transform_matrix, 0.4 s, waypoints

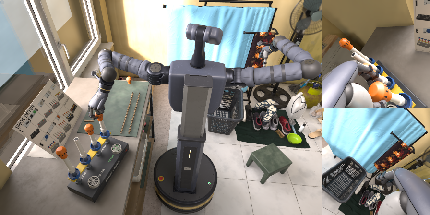R 411 -460 299, 0 0 -100, 100 0 0, 96, tips 15 -12 123, 21 106 124, 4 106 125, -13 107 122, -28 104 102. L -193 495 307, 0 0 -100, 85 -53 0, 34, tips 16 -23 124, 24 -72 125, 6 -72 125, -10 -43 56, -22 -42 51. Base. Camera -941 73 1113, 71 9 -70, 11 -99 -1
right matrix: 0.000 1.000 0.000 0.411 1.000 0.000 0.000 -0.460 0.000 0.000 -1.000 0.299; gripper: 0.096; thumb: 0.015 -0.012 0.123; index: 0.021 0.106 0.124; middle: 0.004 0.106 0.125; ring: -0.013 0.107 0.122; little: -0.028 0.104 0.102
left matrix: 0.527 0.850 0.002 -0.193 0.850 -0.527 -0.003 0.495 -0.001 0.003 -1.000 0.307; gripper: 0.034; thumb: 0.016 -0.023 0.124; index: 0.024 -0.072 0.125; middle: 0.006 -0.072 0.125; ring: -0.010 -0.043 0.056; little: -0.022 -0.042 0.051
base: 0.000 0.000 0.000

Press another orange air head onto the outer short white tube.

left matrix: 0.527 0.850 0.003 -0.194 0.850 -0.527 -0.003 0.495 -0.001 0.004 -1.000 0.305; gripper: 0.019; thumb: 0.017 -0.043 0.119; index: 0.023 -0.060 0.123; middle: 0.006 -0.063 0.123
